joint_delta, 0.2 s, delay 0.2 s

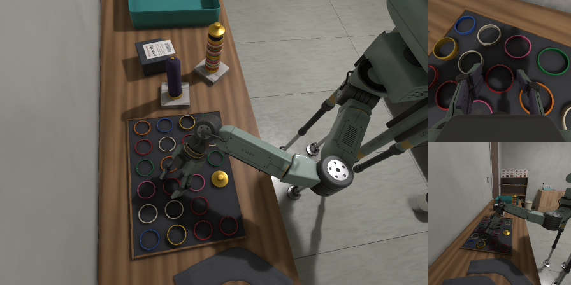R joints -53 95 89 91 124 80 113, 903 162 31, 53 38 -76, 47 -88 -11, 68. Torso joints 560. Base. Camera 881 383 841, -17 -39 -91, -98 20 9

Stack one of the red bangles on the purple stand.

R500500500499500500500489
